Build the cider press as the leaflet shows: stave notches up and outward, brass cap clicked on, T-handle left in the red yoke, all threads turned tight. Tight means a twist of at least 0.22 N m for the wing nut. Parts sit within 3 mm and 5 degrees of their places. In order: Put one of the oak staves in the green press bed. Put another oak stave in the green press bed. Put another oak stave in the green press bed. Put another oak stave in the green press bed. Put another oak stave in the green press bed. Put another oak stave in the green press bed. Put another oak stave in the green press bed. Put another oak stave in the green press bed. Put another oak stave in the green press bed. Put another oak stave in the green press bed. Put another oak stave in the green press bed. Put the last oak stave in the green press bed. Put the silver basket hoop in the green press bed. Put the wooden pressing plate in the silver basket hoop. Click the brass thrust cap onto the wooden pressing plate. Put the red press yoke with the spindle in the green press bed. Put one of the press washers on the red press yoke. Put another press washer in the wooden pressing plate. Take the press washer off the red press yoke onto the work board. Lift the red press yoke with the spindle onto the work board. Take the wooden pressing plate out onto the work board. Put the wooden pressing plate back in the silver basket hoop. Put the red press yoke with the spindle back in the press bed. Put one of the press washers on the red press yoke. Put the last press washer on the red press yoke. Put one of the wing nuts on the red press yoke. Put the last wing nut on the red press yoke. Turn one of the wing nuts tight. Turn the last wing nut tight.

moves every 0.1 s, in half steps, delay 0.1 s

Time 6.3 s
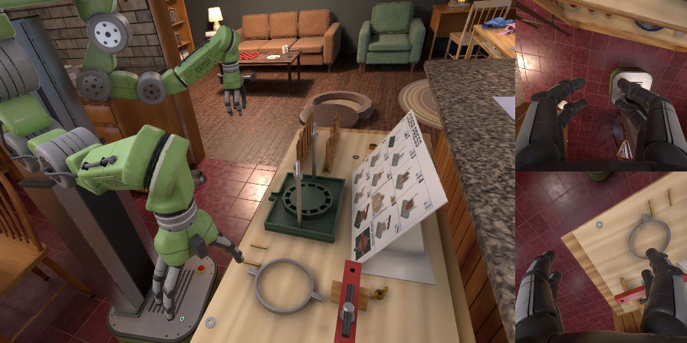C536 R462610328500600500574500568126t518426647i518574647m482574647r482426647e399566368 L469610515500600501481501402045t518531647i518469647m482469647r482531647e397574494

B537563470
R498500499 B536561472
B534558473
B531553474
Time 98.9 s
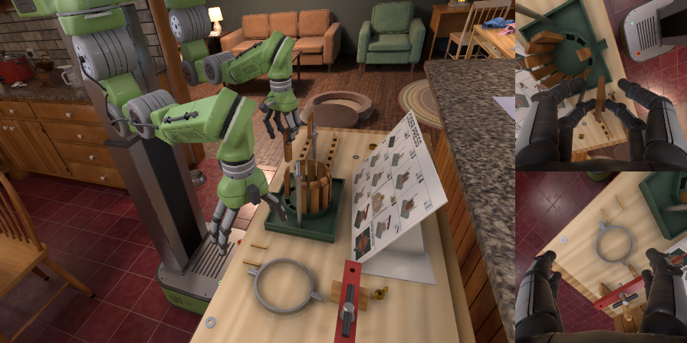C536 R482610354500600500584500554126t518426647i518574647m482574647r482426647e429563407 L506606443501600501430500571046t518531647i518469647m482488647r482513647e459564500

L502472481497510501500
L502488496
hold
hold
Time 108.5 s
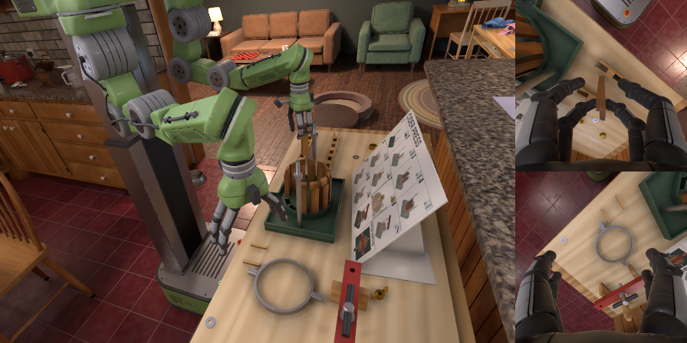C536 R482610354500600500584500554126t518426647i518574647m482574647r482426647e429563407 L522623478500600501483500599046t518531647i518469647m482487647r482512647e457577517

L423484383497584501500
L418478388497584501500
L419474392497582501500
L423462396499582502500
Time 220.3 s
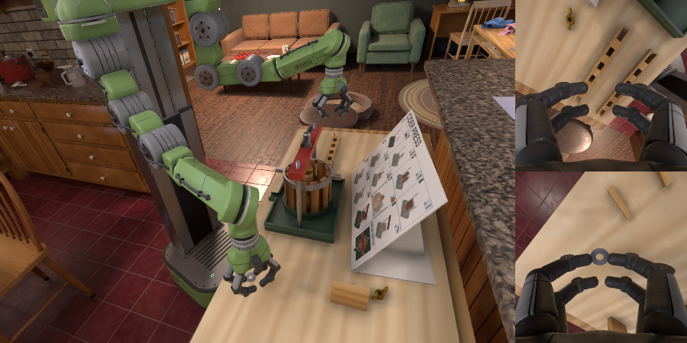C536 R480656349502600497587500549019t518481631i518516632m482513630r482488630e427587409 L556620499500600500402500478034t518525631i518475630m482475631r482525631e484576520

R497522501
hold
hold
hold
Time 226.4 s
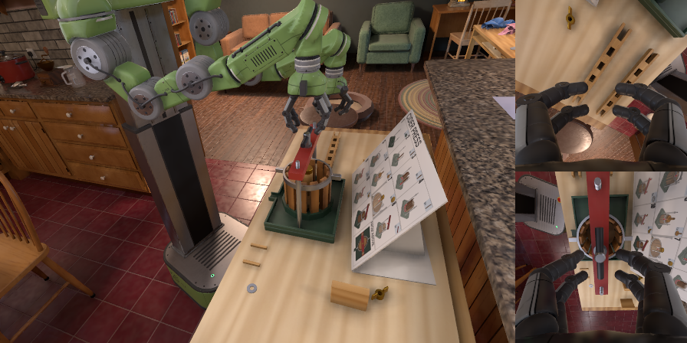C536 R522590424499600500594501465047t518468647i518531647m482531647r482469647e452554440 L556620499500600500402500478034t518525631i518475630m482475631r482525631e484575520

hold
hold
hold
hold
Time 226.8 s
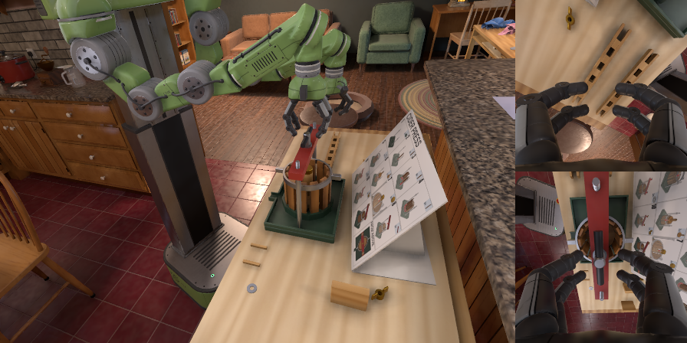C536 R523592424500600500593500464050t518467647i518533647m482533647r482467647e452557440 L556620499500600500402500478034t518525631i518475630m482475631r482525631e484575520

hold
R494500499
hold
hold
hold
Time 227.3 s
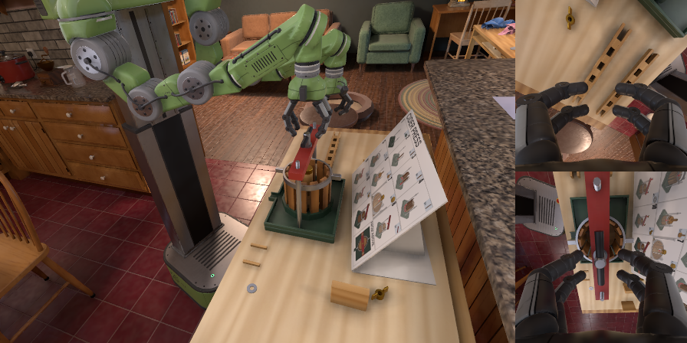C536 R522592424500600500594500465050t518467647i518533647m482533647r482467647e452558440 L556620499500600500402500478034t518525631i518475630m482475631r482525631e484575520

hold
R494518499
R494540499500498500500e494528499
R494558499e491534500
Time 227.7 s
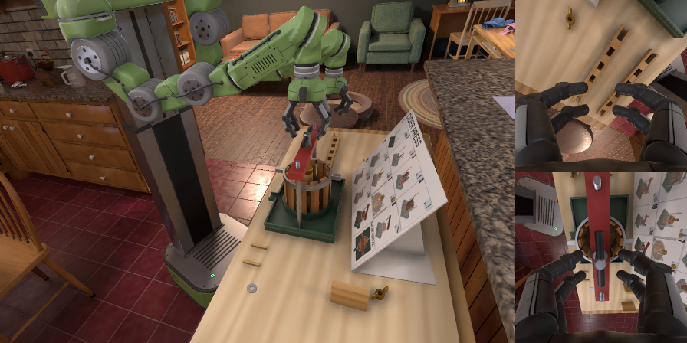C536 R522595424500600500594500465050t518467647i518533647m482533647r482467647e452559440 L556620499500600500402500478034t518525631i518475630m482475631r482525631e484575520

R496558500e491530500
R496548500e492524499
R496528500
R496512500
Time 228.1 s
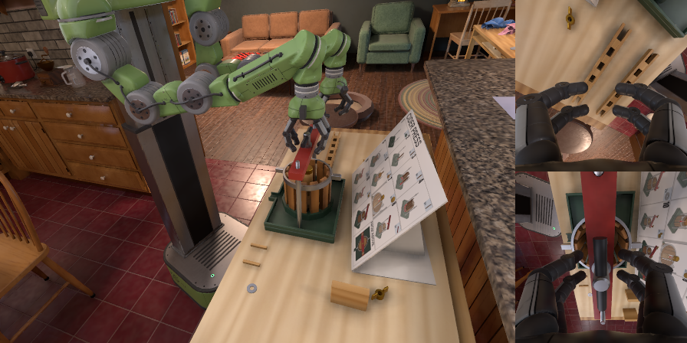C536 R522605424500600500594500465050t518467647i518533647m482533647r482467647e450565441 L556620499500600500402500478034t518525631i518475630m482475631r482525631e484575520

hold
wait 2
Lt500505506i500494506m500494506r500506506
Lt500516513i500479515m500479515r500521515
Lt500532515i500463516m500463516r500538516
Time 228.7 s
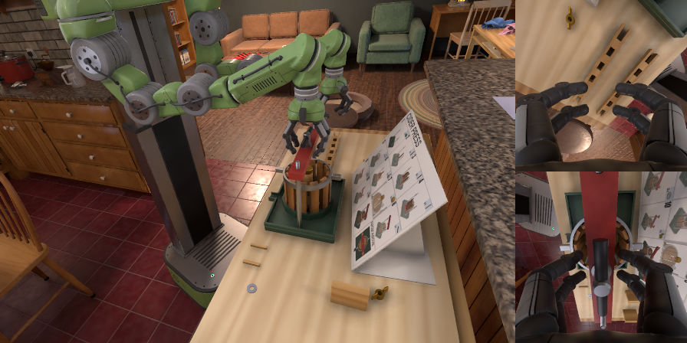C536 R522606424500600500594500465050t518467647i518533647m482533647r482467647e449566441 L556620499500600500402500478037t518527633i518474632m482474632r482526632e484575520

Lt500539509i500460508m500460508r500540508
Lt500527503i500474502r500527501
Lt500516499i500487499m500487499
hold
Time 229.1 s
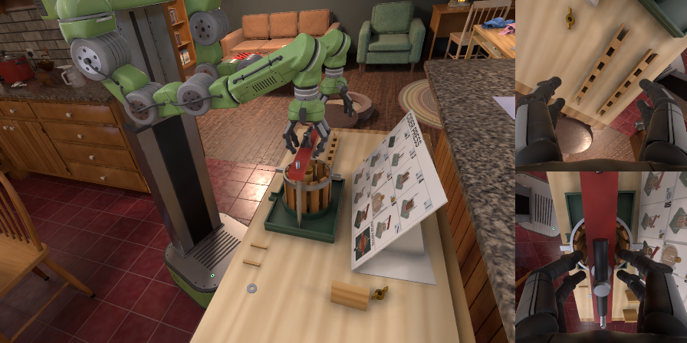C536 R522606424500600500594500465050t518467647i518533647m482533647r482467647e449566441 L556620499500600500402500478121t518568648i518430647m482430647r482570647e484575520

Lm500499500
Rt500503500i500497500m500497500r500503500 Lt500495500i500503500m500503500r500497500
Rt500508500i500491500m500491500r500509500 Lt500489500i500509500m500509500r500492500
Rt500506500i500495500m500495500r500505500 Lt500488500i500512500m500511500r500489500
Rt500510497i500485496m500485496r500515496 Lt500491500i500511500m500511500r500489500
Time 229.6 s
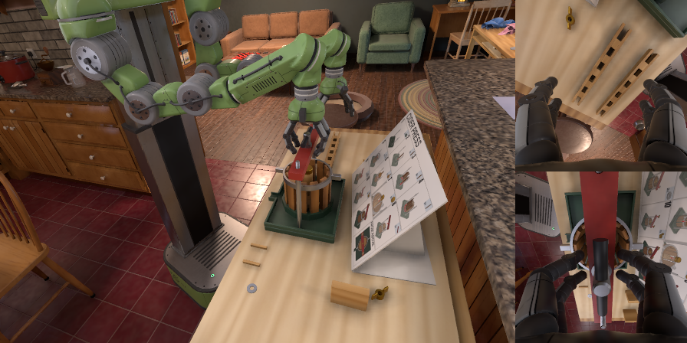C536 R522606424500600500594500465043t518470647i518530647m482530647r482470647e449566441 L556620499500600500402500478121t518568647i518430647m482430647r482570647e484575520

Rt500502500i500498500m500497500r500503500 Lt500494500i500511500m500511500r500489500
Ri500501500m500501500 Lt500495500i500511500m500511500r500489500
Rt500512497i500481494m500481494r500519494 Lt500496500i500511500m500511500r500489500
Rt500526489i500463482m500463482r500538482 Lt500495500i500511500m500511500r500489500
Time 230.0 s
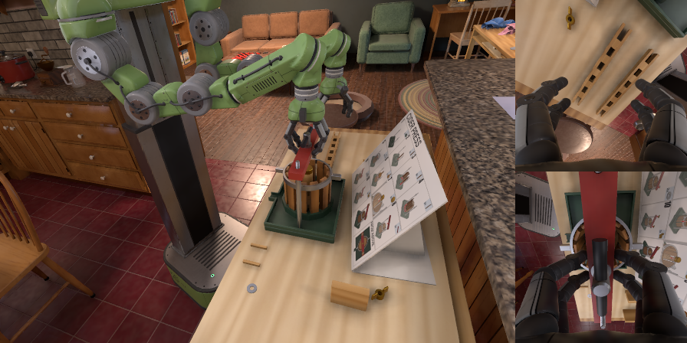C536 R522606424500600500594500465035t518475646i518525647m482525647r482475647e449566441 L556620499500600500402500478095t518557647i518445647m482445647r482555647e484575520

Rt500533482i500453471m500453471r500547471 Lt500493500i500511500m500511500r500489500
Rt500531484i500456474m500455474r500544474 Lt500492500i500511500m500511500r500489500
Rt500529486i500457476m500457476r500542476 Lt500491500i500512500m500511500r500489500
Ri500458477m500458477r500541477 Lt500491500i500512500m500512500r500488500
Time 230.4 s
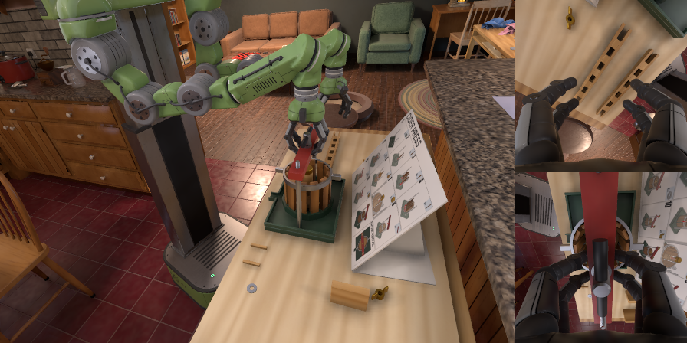C536 R522607424500600500594500465029t518478645i518523645m482523646r482478646e449566441 L556620499500600500402500478074t518549647i518458647m482458647r482542647e484575520

Rt500528486 Lt500492500i500512500m500512500r500488500
Rt500528487i500459478 Lt500491499i500507499m500511499r500489499
Rt500527487m500459478r500540478 Lt500488499i500506499m500506499r500494499
Lt500488500i500504500m500504500r500496500
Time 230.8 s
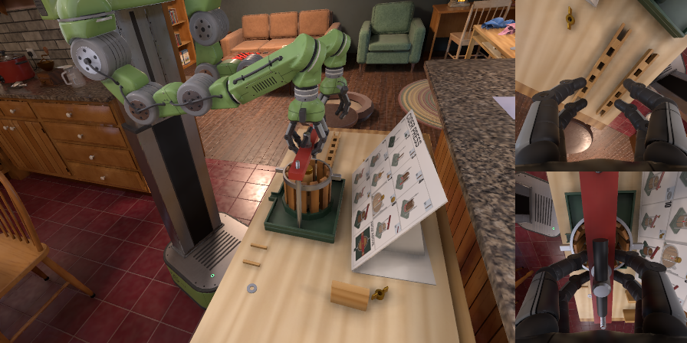C536 R522607424500600500594500465029t518478645i518523646m482523646r482478646e449566441 L556620499500600500402500478050t518538647i518472647m482472647r482528647e484575520

Lt500497499i500505499m500505499r500495499
Lt500488496i500522493m500522493r500478493
Lt500496500i500501500m500500501r500500501
Lt500491498i500510497m500510497r500490497
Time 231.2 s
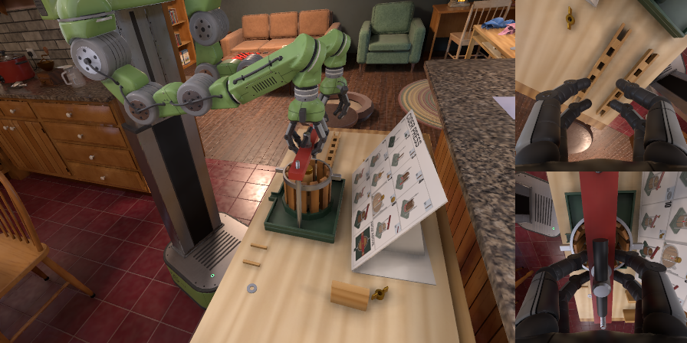C536 R522607424500600500594500465029t518478645i518523646m482523646r482478646e449566441 L556620499500600500402500478029t518527645i518481645m482482645r482518645e484575520

Lt500502502i500490503m500489503r500511503
hold
Lm500491502r500509502
R498494499 Li500496501
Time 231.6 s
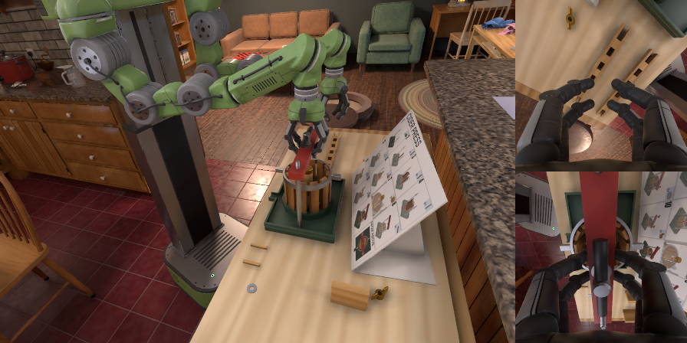C536 R522607424500600500594500465029t518478645i518523646m482523646r482478646e449566441 L556620499500600500402500478026t518523646i518480646m482480646r482520646e484575520

R498490499
R496482498
R496472500
R496464500
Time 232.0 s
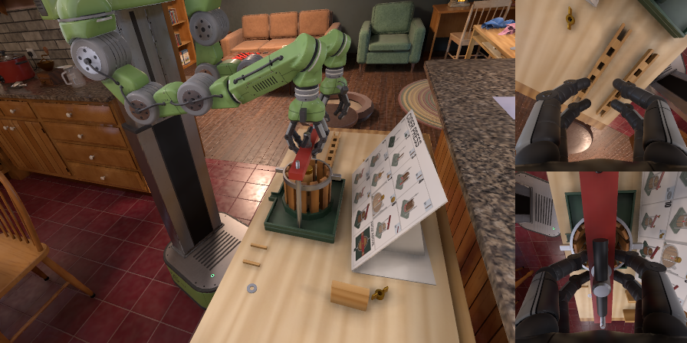C536 R522606424500600500594500465029t518478645i518523646m482523646r482478646e449565441 L556620499500600500402500478031t518524646i518476646m482476646r482524646e484575520

R496458500e503466497 Le503502499
R496458500
R497460501
R497464501
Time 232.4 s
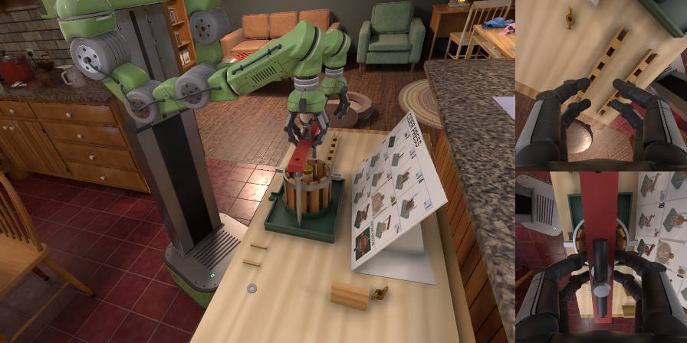C536 R522599424500600500594500465029t518478645i518523646m482523646r482478646e449560441 L556620499500600500402500478031t518524646i518476646m482476646r482524646e484575520

R496458498 L497496497
R488456493 L489492480500508500500
R478456481 L480484456500518500500e501504483
R460464456 L467474422500530500500e502508470
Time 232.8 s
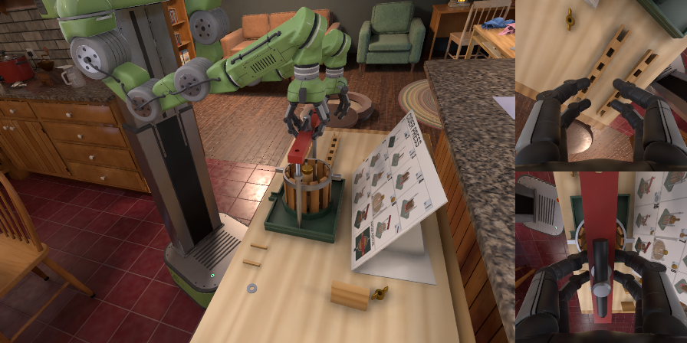C536 R522593423500600500594500465029t518478645i518523646m482523646r482478646e450555440 L555619498499600500402499480031t518524646i518476646m482476646r482524646e484575520

R442478433500498500500 L460468393500538500500e503500458
R430494415502496501500 L454464377500544500500
R428506409502496501500 L453462374500546500500
R430518406499496502500 L450462375498546499500
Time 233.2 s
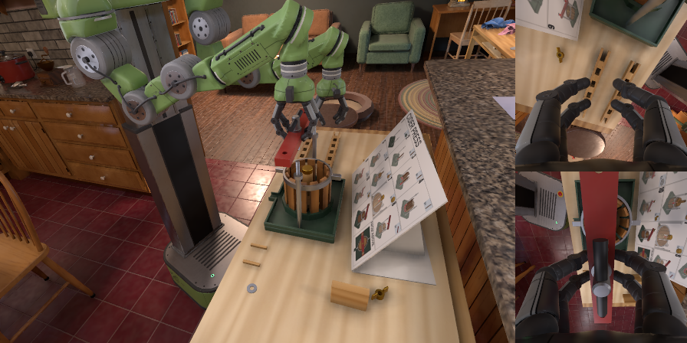C536 R512588412501600500594499467029t518478645i518523646m482523646r482478646e442552436 L548614478500600501400500505031t518524646i518476646m482476646r482524646e483575513

R437524405499496502500e467518461 L449464377498546499500
R445536406500496500500e475524456 L446470380497546501500
R452546407500496500500e480524461 L441476380497546501500
R458558407 L435488375497544501500e493478436
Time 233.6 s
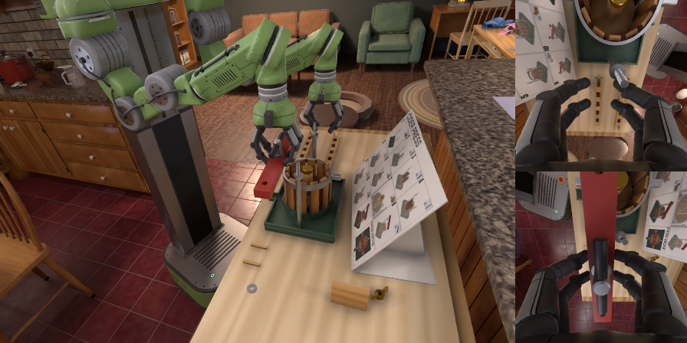C536 R499594392500600500595500469029t518478645i518523646m482523646r482478646e435556428 L538607453500600502407500537036t517529648i518476646m482476646r482524646e483569501

R464562408500498500500e494520473 L434504381498540499500e490482439
R470564408e495506476 L443520401498534499500e490502448
R478564412498500499500 L454536430498526499500
R485566415498504499500 L472548464497514501500
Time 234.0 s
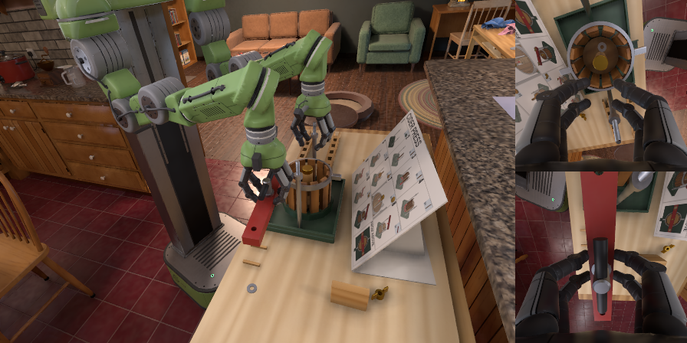C536 R492608373500600501596500471029t518478645i518523646m482523646r482478646e432560420 L526608429500600501422499562032t518524647i518476646m482476646r482525646e481566489

R493570422498508499500 L488548488496506500500
R498578429498510499500 L499532502
R501582439498508499500 L500512504498500499500
R501574459
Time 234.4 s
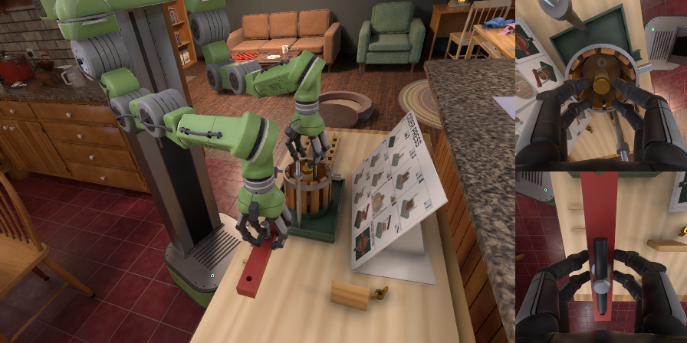C536 R490624356499600501594501467029t518478645i518523646m482523646r482478646e434565409 L522617424500600500426500568032t518524647i518476646m482476646r482524646e480572487

R500556480497502497500
R500526496497502497500
R498504504
hold
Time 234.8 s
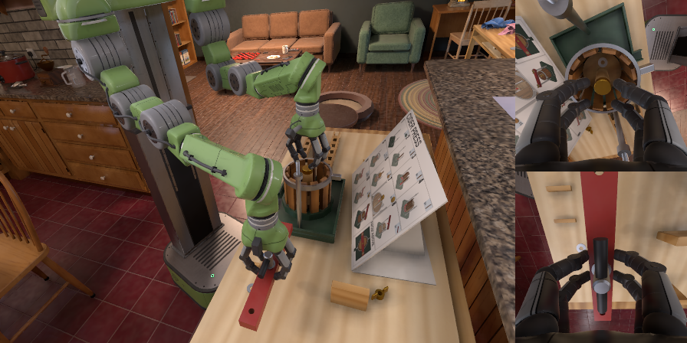C536 R490638350500600501594501465029t518478645i518523646m482523646r482478646e436569405 L522617424500600500426500567032t518524647i518476646m482476646r482524646e480572487

hold
L498498504
hold
R500492504
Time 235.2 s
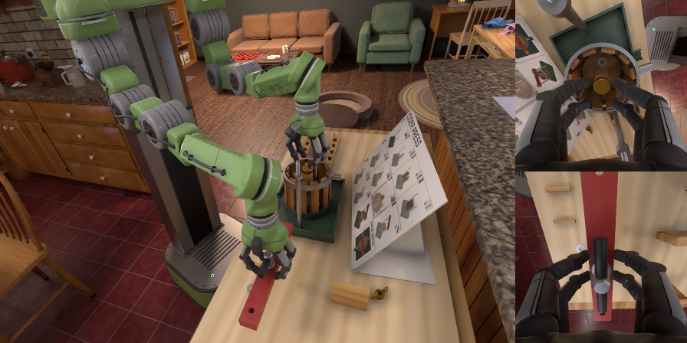C536 R490637350500600501593500464029t518478645i518523646m482523646r482478646e435569405 L522617424500600500426500567032t518524647i518476646m482476646r482524646e480572487

R501492507
hold
hold
hold
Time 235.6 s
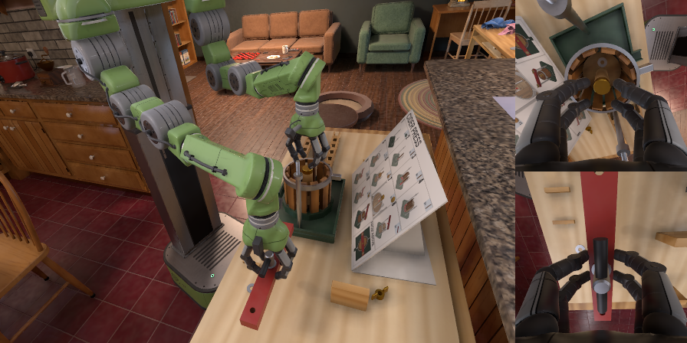C536 R491637350500600501593500464029t518478645i518523646m482523646r482478646e436569405 L522617424500600500426500567032t518524647i518476646m482476646r482524646e480572487

L499518506
L499540508
L499556508
L499556506
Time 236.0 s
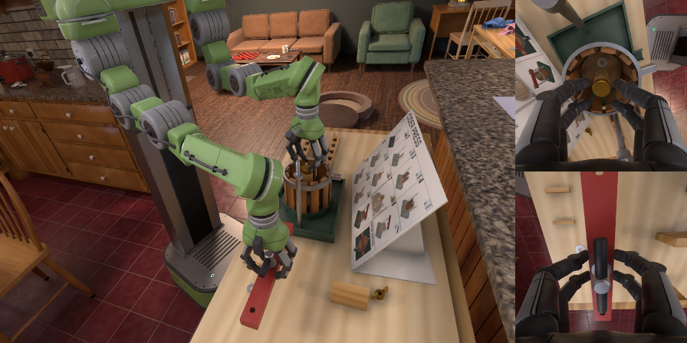C536 R491637350500600501593500464029t518478645i518523646m482523646r482478646e436569405 L522621424500600500426500567032t518524647i518476646m482476646r482524646e479574487

L500542504
L498526504
L498512504
hold
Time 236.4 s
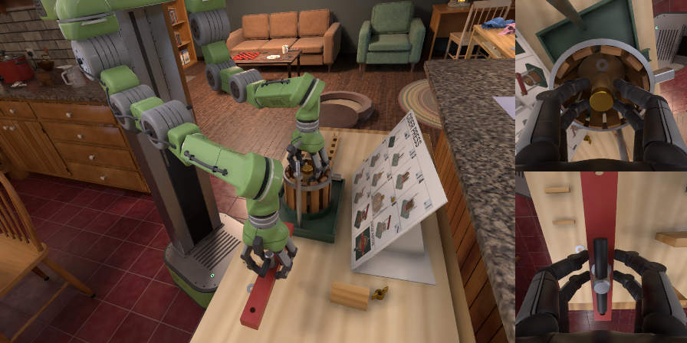C536 R491637350500600501593500464029t518478645i518523646m482523646r482478646e436569405 L522630425500600500426500567032t518524647i518476646m482476646r482524646e479579488

hold
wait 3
L498496504
hold
hold
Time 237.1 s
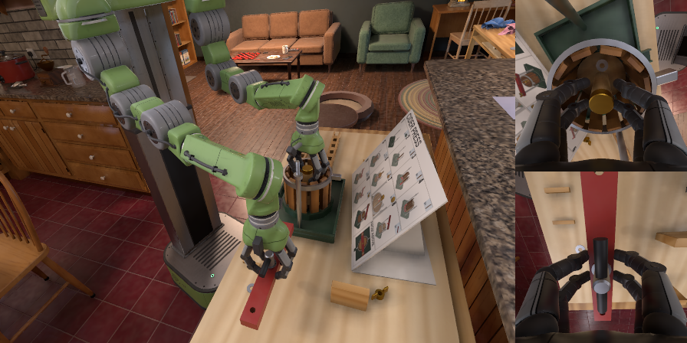C536 R491637350500600501593500464029t518478645i518523646m482523646r482478646e436569405 L522630425500600500426500567032t518524647i518476646m482476646r482524646e479580488

hold
Lt500495500i500505500m500505500r500495500
Lt500489500i500511500m500511500r500489500
Lt500498499i500504499m500503499r500497499
Lt500493498i500511497m500511497r500489497
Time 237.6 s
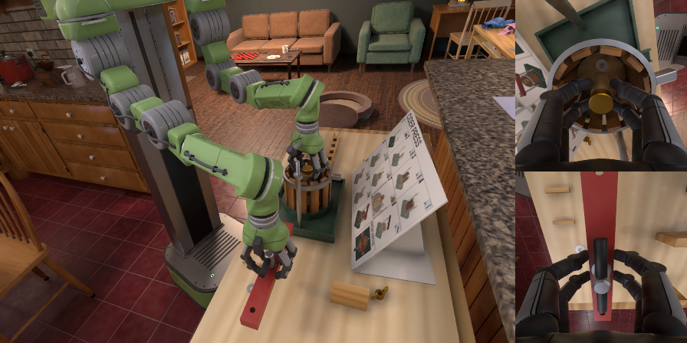C536 R491637350500600501593500464029t518478645i518523646m482523646r482478646e436569405 L522630425500600500426500567018t518517647i518483647m482483647r482518647e479580488

Lt500496500i500503500m500503500r500497500
Lt500497501i500502501
Lt500501500i500501500
Lt500496497i500509496m500508496r500491496
Lt500492496i500514494m500513494r500486494
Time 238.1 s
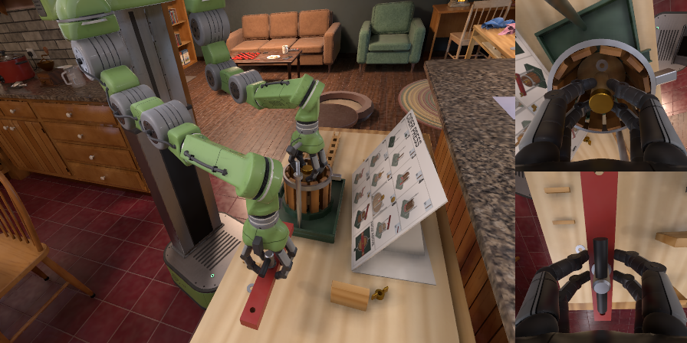C536 R491637350500600501593500464029t518478645i518523646m482523646r482478646e436569405 L522630425500600500426500567012t518515646i518486646m482486646r482515646e479580488

Li500512495m500511495r500489495
Lt500493498i500512496m500509497r500490496
Li500512495r500490496
L498492505t500492498i500513495m500509497r500489496
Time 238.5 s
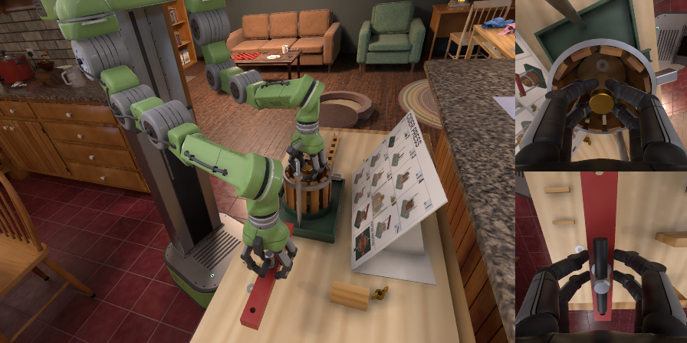C536 R491637350500600501593500464029t518478645i518523646m482523646r482478646e436569405 L522630425500600500426500567007t519512645i518489645m482490644r482511645e479580488

L498484505500502500500t500492497m500510496r500488495
L497466503t499491497i500514494m500511496r500486495
L497444501t499491496i500515493m500512495r500486494
L498428504t499490496i500516493m500513495r500485494
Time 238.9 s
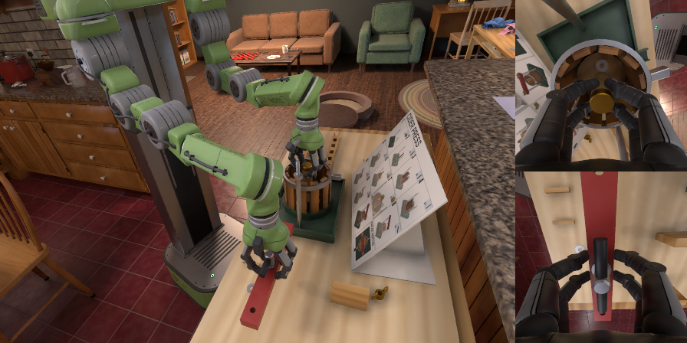C536 R491637350500600501593500464029t518478645i518523646m482523646r482478646e436569405 L522626425500600500427500568005t519511645i518490645m482491645r482511645e479578488

L498424504t499489495i500518492m500515493r500483492
L498424504
L498424504t499490496i500516493m500513494r500484493e509456489
L498428504t499491496i500515493m500512495r500485494
